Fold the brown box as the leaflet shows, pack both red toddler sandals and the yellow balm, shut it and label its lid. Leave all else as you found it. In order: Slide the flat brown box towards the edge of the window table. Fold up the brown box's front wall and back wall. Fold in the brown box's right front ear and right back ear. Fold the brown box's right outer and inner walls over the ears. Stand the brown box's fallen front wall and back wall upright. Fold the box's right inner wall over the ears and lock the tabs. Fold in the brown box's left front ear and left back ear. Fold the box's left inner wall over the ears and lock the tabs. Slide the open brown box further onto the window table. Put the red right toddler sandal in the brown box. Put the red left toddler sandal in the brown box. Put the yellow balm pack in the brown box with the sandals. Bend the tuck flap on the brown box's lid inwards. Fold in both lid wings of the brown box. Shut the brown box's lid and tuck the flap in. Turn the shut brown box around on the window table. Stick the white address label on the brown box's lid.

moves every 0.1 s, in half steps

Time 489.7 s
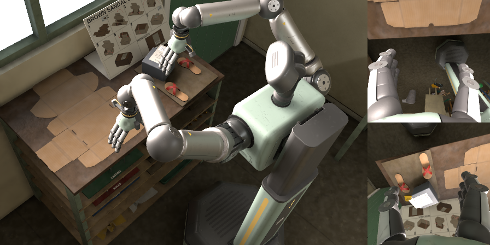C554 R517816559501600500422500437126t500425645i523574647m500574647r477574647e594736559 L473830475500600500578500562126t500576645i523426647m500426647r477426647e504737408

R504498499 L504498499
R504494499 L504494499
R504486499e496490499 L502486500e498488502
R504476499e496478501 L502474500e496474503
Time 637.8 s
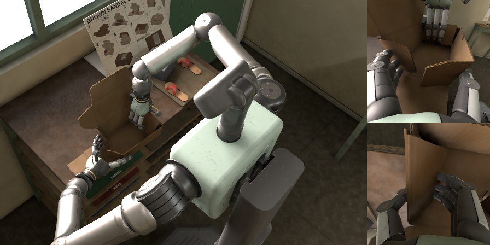C554 R482862515500600499446500416046t500457645i523525647m500521646r477517646e540747537 L455865478548521586587500451126t500576644i523419643m500427646r477430646e436804353

Rr500499500 L481496485t500526482i500479487m500471485r500469485
Rt500505500 L484496488500504500500i500484489m500477486r500475486
Rt500504500 L489496497500510500500t500512490
L493498504500514500500r500494496
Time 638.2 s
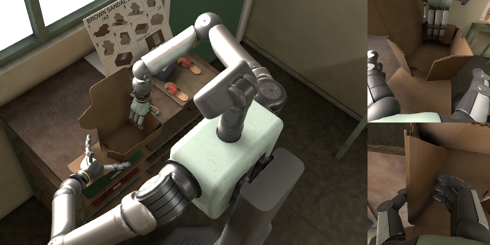C554 R482862515500600500446500416045t500458645i523525647m500520646r477516646e540747537 L451864476552520583585500447126t500598629i523401631m500402631r477401631e435802354

Rt500503500r500501500 L495500507500518500500
Rt500502500i500497499 L494498505499518501500
Rm500501500 L494498505499518501500
L495498507500518500500
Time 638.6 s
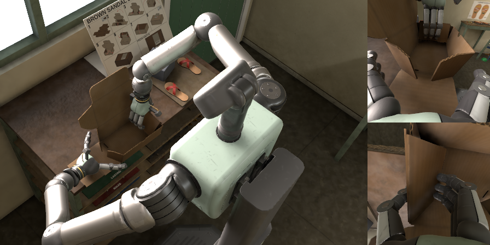C554 R482862515500600499446500416045t500458645i523525646m500521646r477517646e540747537 L450865478562521575577500436126t500600627i523401631m500400630r477401631e431800362

L494498505500516500500
Rt500503500i500496499m500499500r500499500 L500498508500514500500
Rt500504500 L513498518
L527498524
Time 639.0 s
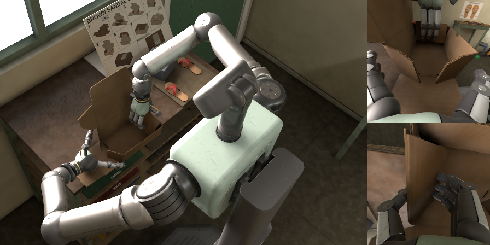C554 R482862515500600499446500416045t500458645i523525646m500521646r477516646e540747537 L451865481568520570572500430126t500600627i523401631m500400630r477401631e430799370

L531498526
L526498522
Rt500503500i500497500 L514500512
Rt500502500r500501500
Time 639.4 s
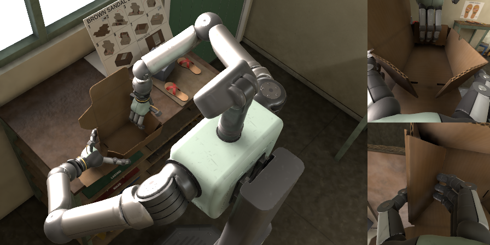C554 R482862515500600499446500416045t500459645i523525646m500521646r477516646e540747537 L455865484568520570572500430126t500600627i523401631m500400630r477401631e431801373

hold
Rt500501500i500497500m500501500
hold
Lt500499501i500501501m500501501
Rt500502500i500496499m500499500 Lt500495504i500505503m500505503r500504502
Rt500503500i500495499 Lt500495505i500506503r500508504
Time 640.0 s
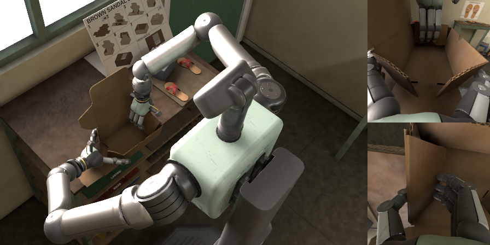C554 R482862515500600500446500416046t500458645i523526647m500521646r477517646e540747537 L455865484568520570572500430126t500598629i523403632m500403632r477403632e431801373

Rr500499500 Lt500495505i500505503m500505503r500505503
Lt500495504i500505503m500505503r500505503
Ri500497499 Lt500493505i500505504m500508505r500505503
L503500500t500498502i500500499m500510507r500504503
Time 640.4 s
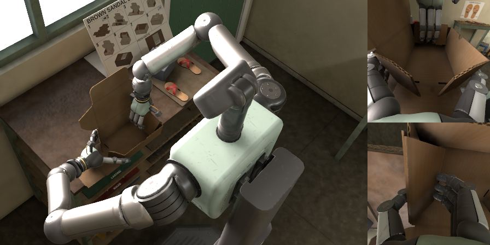C554 R482862515500600500446500416045t500458645i523524646m500521646r477516646e540747537 L455865484568520570572500431126t500593633i523408635m500410636r477410636e431801373

Rr500501500 Lt500499501i500499499m500503502r500504503
Rt500502500i500498500 L504500502m500504503r500506504
L503500500m500501501r500506504
Rt500503500 Lr500505504
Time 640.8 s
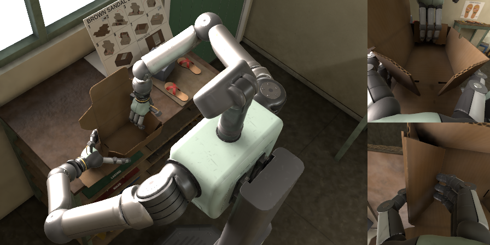C554 R482862515500600500446500416045t500458645i523525646m500521646r477517646e540747537 L455865484568520570572500431126t500594633i523407634m500413639r477415640e431801373

Ri500497499r500499500 L503500500r500504503
Lr500505503
L504500499t500495503i500502501m500505502r500502500
Rt500504500 L503502500t500493505i500503502m500506503r500502501
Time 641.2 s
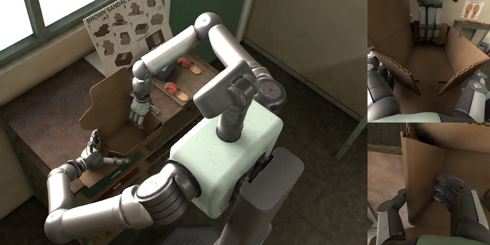C554 R482862515500600500446500416045t500458645i523524646m500521646r477516646e540747537 L455866484568520570572500430126t500593634i523407634m500414639r477419642e431801373

hold
L503498500
Rt500505499 Lt500495503i500503502m500504503r500502501
Lt500495503i500503502m500505503r500503501
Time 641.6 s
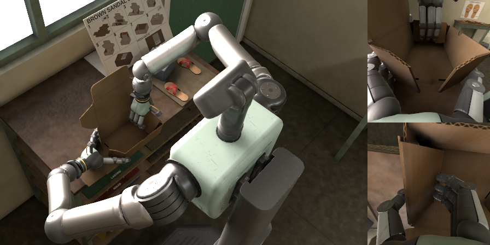C554 R482862516500600500446500416046t500457645i523524646m500520646r477516646e540747537 L455866484568520570572500431126t500589636i523410636m500415640r477420643e431801373

Rt500506499m500499500 Li500503502
hold
Rt500505500i500498500
R499500496t500502500i500499500
Rt500499500i500501500m500501500
R497498494r500501500
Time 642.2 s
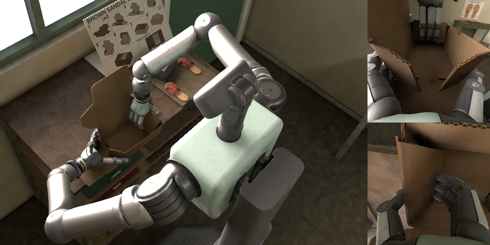C554 R482862515500600500446500416047t500456645i523524646m500520646r477516646e539747537 L455866484568520570572500431126t500589636i523411637m500416641r477421643e431801373

R498498491m500502500r500502500
Rt500501500i500502500m500502500
Rt500501500i500503500m500503500r500503500 Lt500497502r500502501
Rt500501500i500503500
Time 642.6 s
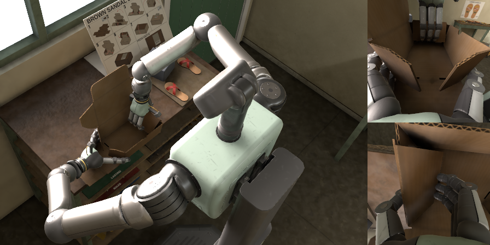C554 R482862515500600500446500416052t500453645i523526646m500522646r477518646e539747537 L455866484568520570572500431126t500589637i523411637m500417641r477422643e431801373

Rt500501500
hold
Rt500502500
Rt500503500i500499500
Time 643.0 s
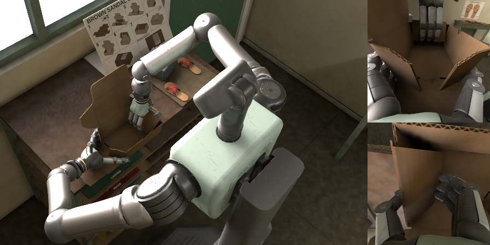C554 R482862514500600500446500416055t500451645i523528646m500524646r477520646e539747537 L455866484568520570572500431126t500589636i523411637m500417641r477423644e431801373

Rt500504500
hold
Rt500505500
Rt500503500i500501500m500502500r500502500
R500498497t500500501i500508500m500508500r500508500 L503494500t500499501m500501501
R499498496i500514500m500512500r500512500 L503490500t500501500i500499500m500499500r500499500
R497498494t500499500i500515500m500513500r500514500 L503488500t500501499i500499499
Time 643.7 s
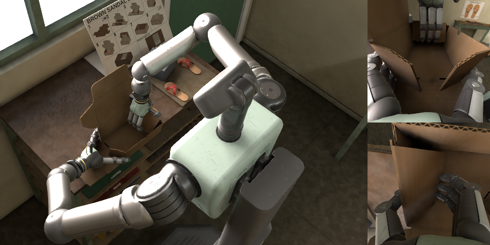C554 R481862514500600500446500416063t500450645i523534646m500530646r477526646e539747537 L455865484568520570572500431126t500590636i523411637m500416641r477422644e431801373

R499500493i500508500r500513500 L503488500i500499499m500500499r500499499
R500504494507500496500t500503500i500500501m500501500r500505500 Lt500500499i500499499m500500499r500499499
R500512497516500491500t500507500i500495500m500495500r500494500 Lt500502498i500497498m500499498r500497498
R499516496519500488500t500512500i500492500m500492500r500490500 Lt500505495i500492495m500493494r500491494
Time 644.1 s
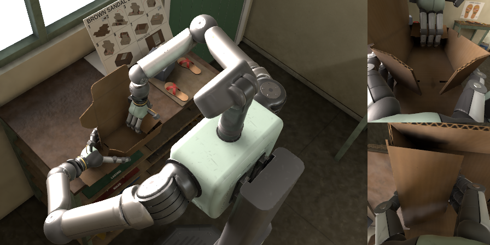C554 R481863514503600505446506416069t500450645i523540647m500536646r477535646e534748534 L455864484568520570572500431126t500593634i523408635m500414639r477420643e431801372

R499516496519500488500t500517499i500491499m500490499r500488499 Lt500506495i500491494m500489492r500485490
R501516499515500492500t500513499m500494499 Lt500505495i500491494m500489492
R503518500i500494499m500494499r500494499 Li500493495m500495497r500492495
R503514500t500504500i500495500m500495500r500495500 L504498499499498501500t500501499i500494496m500499499
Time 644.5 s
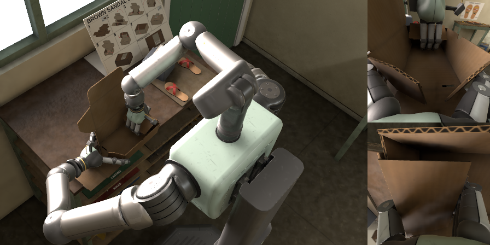C554 R481867513509598515447517417048t500462644i523532645m500527646r477524645e527751528 L455864484568520570572500431126t500599628i523400630m500406634r477407634e431800372

Rt500501500m500497500r500497500 Lt500499501i500501500m500502501r500502501
Rt500500501i500498502m500499501r500499501 Lt500495504i500506504m500503502r500504502
R503504500t500499501i500499502m500501501 Li500507505
Rr500501501 Lt500495504i500502501
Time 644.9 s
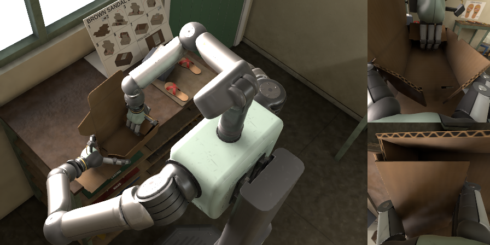C554 R481868513509599515447517417047t500460645i523530646m500525646r477522646e527751528 L455864484567521571573500431126t500598628i523403632m500408635r477409635e431801371

Rt500499500i500500501 Li500501501m500502501r500502501
hold
Ri500501501m500501500 Li500501501
R503510500
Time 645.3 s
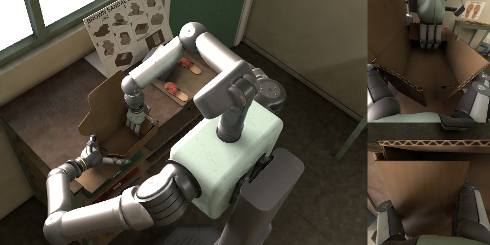C554 R481868513509599514447517417050t500458645i523530646m500526647r477523647e527751528 L455864484567521571573500431126t500597630i523402632m500410636r477410636e431801371

R503514500t500501500 Li500502502
R506514500
R506516500 L503498503
hold
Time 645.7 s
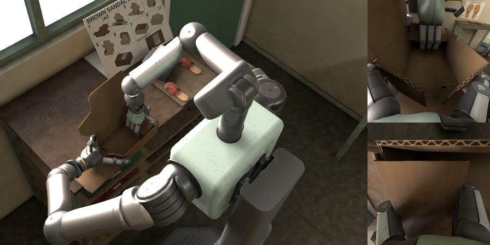C554 R481868513509599514447517417050t500457645i523529645m500525646r477522646e527751528 L455864484567521571573500431126t500597630i523402632m500410636r477411636e431801372

Rr500501500
hold
hold
L503502497500496500500e499498493
R507516502 L503502492500492500500
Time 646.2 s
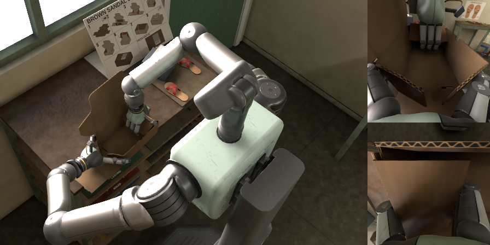C554 R480868513509599514447516417049t500457644i523529645m500524645r477522646e527751528 L455864484567521572573500432126t500596630i523403632m500410636r477411636e431800371

R507518502 L502502487501492501500
L502502487501492501500i500502501
L503502492500494500500t500498502
Lr500501501
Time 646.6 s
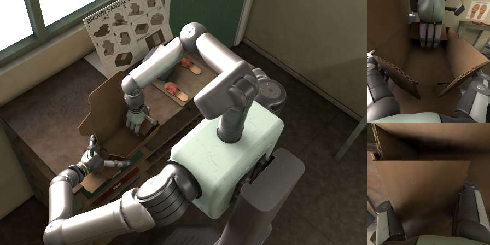C554 R480868513509599514447516417049t500457644i523528644m500524645r477521646e527752529 L455865481562520575577500436126t500595631i523404633m500410636r477411636e432801365

Lt500498502i500502501m500501501
hold
L501500501t500498502i500503502m500502502r500502502
Lt500497502i500503502
Li500503502m500502502r500502502
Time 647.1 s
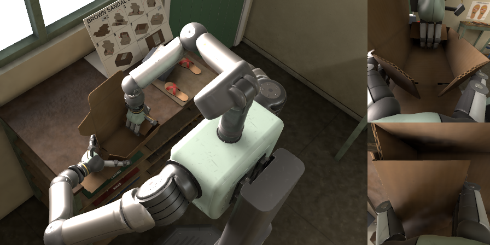C554 R480868513509599514447516417049t500457644i523528644m500524645r477521646e527752529 L455865481562520575577500436126t500594633i523405633m500411637r477412638e432801365

Lt500496502i500504502m500503501r500502501
Lt500497502m500503502r500502501
hold
Li500501501
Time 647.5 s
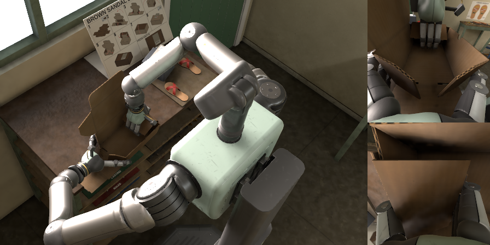C554 R480868513509599514447516417049t500457644i523528644m500524645r477521646e527752529 L455865481562520575577500436126t500592633i523407634m500412638r477414639e432801365

Lt500499501m500501501
Lm500501500
Lt500500499i500500499m500500499r500499500
Lt500501499i500499499m500499499r500499499
Lr500498499
Lt500502499i500497499m500498499r500498499
Lt500504497i500495497m500497498r500496497
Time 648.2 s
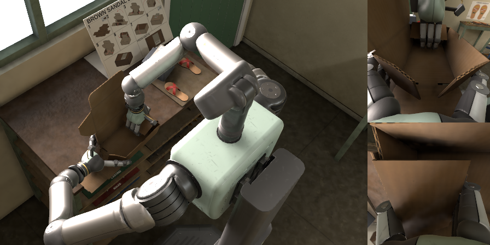C554 R480868513509599514447516417049t500457644i523528644m500524645r477521646e527752529 L455865481562520575577500436126t500594632i523406633m500411637r477413638e432801365

Lt500504497
Lt500503497i500497498r500498498
Lt500501499
Lt500499501i500499500m500502502r500500501
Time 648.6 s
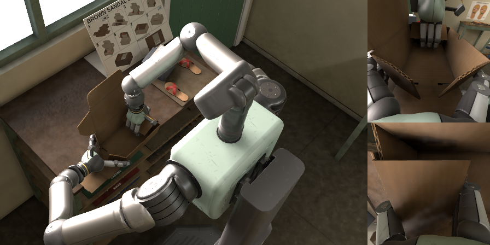C554 R480868513509599514447516417049t500457644i523528644m500524645r477521646e527752529 L455865481562520575577500436126t500597629i523402631m500409635r477410636e432801365

Lt500495504m500506504r500504503
Lt500492507m500509506r500508506
Lt500489509i500500499m500501501r500511508
Lt500502498i500499499m500499499r500512507
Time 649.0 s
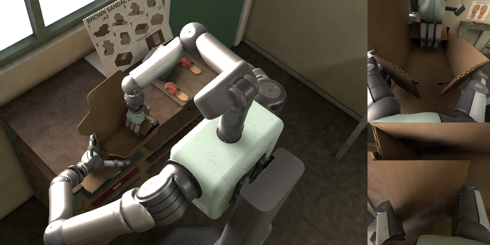C554 R480868513509599514447516417049t500457644i523528644m500524645r477521646e527752529 L455865481562520576577500436126t500593634i523401631m500412638r477416641e432801365

Lt500504497r500512506
Lt500495502i500501501m500506503r500502500
Lt500493505m500505503r500501500
hold
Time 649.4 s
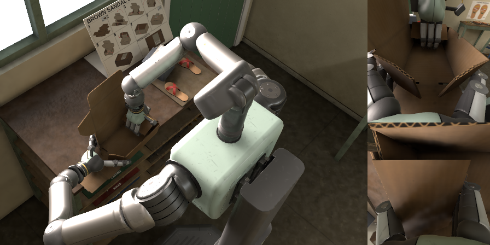C554 R480868513509599514447516417049t500457644i523528644m500524645r477521646e527752529 L455865481562520575577500436126t500592634i523402631m500413638r477418642e432801365

Li500502501r500504502
Lt500497502m500503502r500505503
Lt500498501
Lt500499501
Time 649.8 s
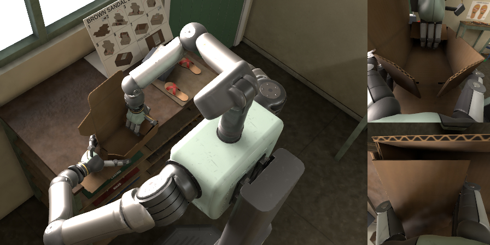C554 R480868513509599514447516417049t500457644i523528644m500524645r477521646e527752529 L454865481562520575577500436126t500589636i523404632m500414639r477419642e432801365

Lr500505502
Lt500499500m500502501r500504501
Lt500499500m500501500r500501500
Lm500499500r500499500
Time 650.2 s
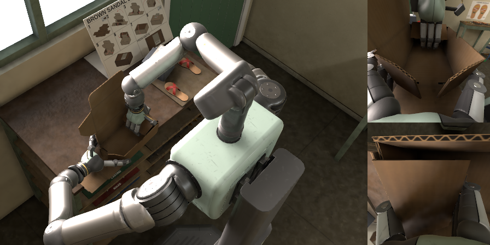C554 R480868513509599514447516417049t500457644i523528644m500524645r477521646e527752529 L455865481562520575577500436126t500589635i523404632m500414639r477419642e432801365

Lt500501499i500499499m500499499r500498499
Lt500503498i500502501m500498499r500498499
Li500505503
Lt500503498i500506503
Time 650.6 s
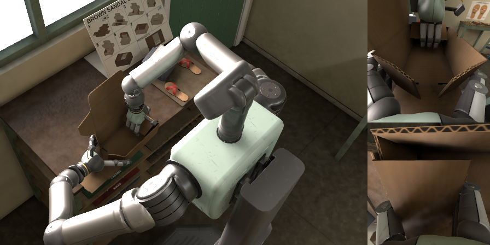C554 R480868513509599514447516417049t500457644i523528644m500524645r477521646e527752529 L455865481562520575577500436126t500592634i523406633m500411637r477416641e432801365

Lt500499501i500499500m500502501r500501501
Lt500496503m500503502r500503502
Lt500494504i500498499
Lt500495503i500502501m500501501
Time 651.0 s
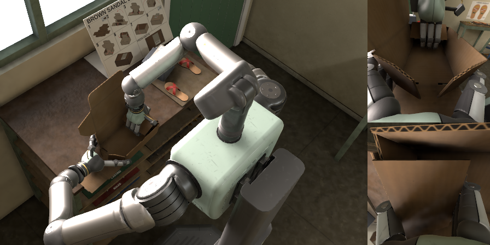C554 R480868513509599514447516417049t500457644i523528644m500524645r477521646e527752529 L455865481562520575577500436126t500591634i523404633m500412638r477417641e432801365

Li500504502m500502501
Lr500503501
Lm500503501
Lm500502501
hold
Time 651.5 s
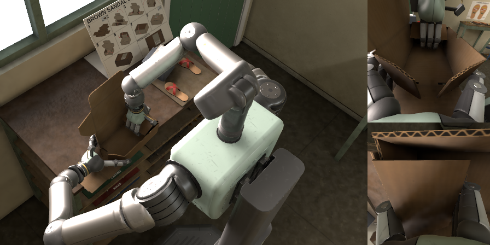C554 R480868513509599514447516417049t500457644i523528644m500524645r477521646e527752529 L455865481562520575577500436126t500589635i523407634m500413638r477418641e432801365

hold
Li500500501
hold
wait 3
L501500499499498501500t500499501r500501501
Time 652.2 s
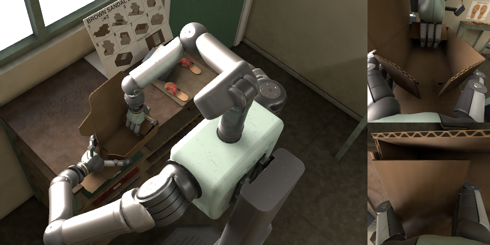C554 R480868513509599514447516417049t500457644i523528644m500524645r477521646e527752529 L455865481562520575577500436126t500589635i523406634m500413638r477418642e432801365

L497500494t500501500i500500499m500499500r500500501
L496498493500496500500i500499499m500499499r500499499
L496498493t500501499i500498499m500499499r500499499
L497500494t500501499i500497499m500499499r500499499
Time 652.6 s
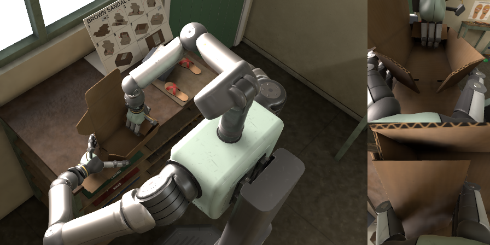C554 R480868513509599514447516417049t500457644i523528644m500524645r477521646e527752529 L453865479560521577579500438126t500591635i523404633m500412637r477417641e432801363

Lt500502498m500498498r500498498
Lt500506495i500496498m500494496r500494496
Lt500501500i500500499m500498499r500500501
Lt500497502i500503500m500498499r500503502
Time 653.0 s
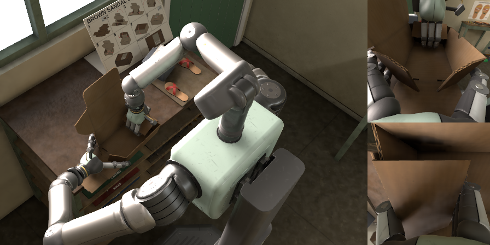C554 R480868513509599514447516417049t500457644i523528644m500524645r477521646e527752529 L453865479561521577579500438126t500594632i523401631m500408635r477413639e432801363

Lt500496503i500503501r500504503
Lt500495504i500504502r500506504
Lt500501499i500499500
Lt500502499r500502501
Lt500496502i500503502m500503502r500503501
Lt500490506i500506504m500506504r500506502
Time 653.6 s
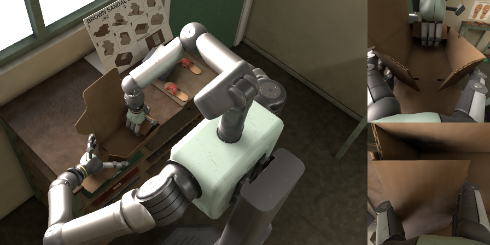C554 R480868513509599514447516417049t500457644i523528644m500524645r477521646e527752529 L453865479560521577579500438126t500592634i523404633m500408635r477418642e432801363

Lt500485509i500509505m500509505r500509504
Lt500487507i500507504r500509504
L504498502t500489505i500506503m500506503r500511504
Lt500491504i500505502m500506503r500513505
